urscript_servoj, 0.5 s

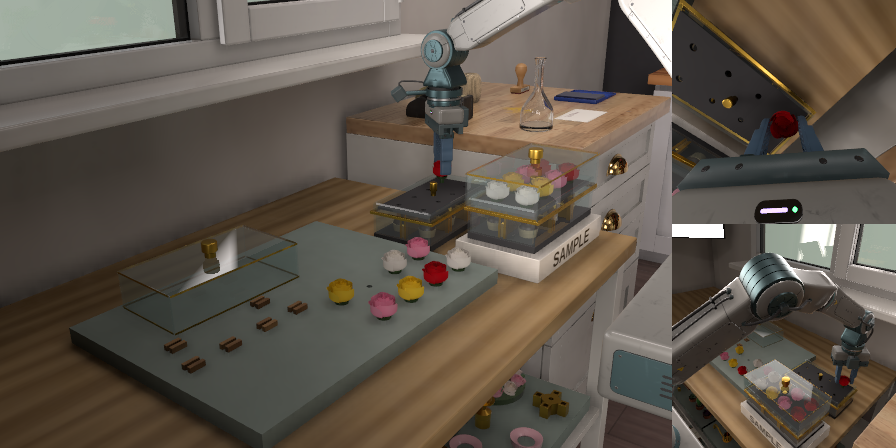R joints 38 47 30 80 -25 60 -49, 628 -202 100, 0 1 -100, 71 -70 -1, 38. Torso joints 425. Base. Camera -43 949 480, 59 -72 -35, -78 -62 -4
servoj([0.6623, 0.8229, 0.5248, 1.3891, -0.4290, 1.0470, -0.8532])
rq_move(167)
set_torso([0.425])
set_base([0.000, 0.000, 0.0000])

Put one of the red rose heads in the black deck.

servoj([0.6575, 0.8415, 0.5161, 1.3940, -0.4358, 1.0231, -0.8494])
rq_move(180)
set_base([0.000, 0.000, 0.0003])
